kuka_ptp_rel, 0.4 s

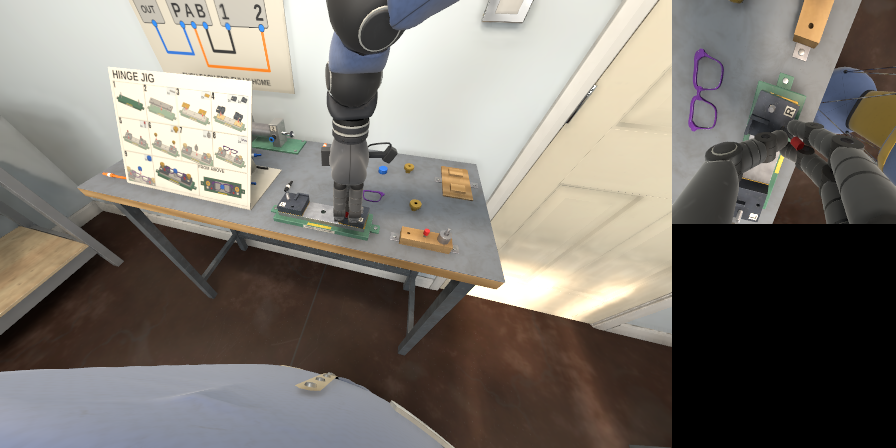R joints 140 5 -112 125 -45 32 13, 467 142 67, -1 1 -100, -93 -36 1, 0, tips 0 -6 174, 15 14 179, -15 5 176. Torso joints 462. Base. Camera 126 27 426, 62 25 -75, 38 -93 0

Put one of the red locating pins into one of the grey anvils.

PTP_REL {A1 0.06, A2 0.04, A3 0.30, A4 0.36, A5 -0.01, A6 -0.08, A7 0.42}
GRIP(0.1)
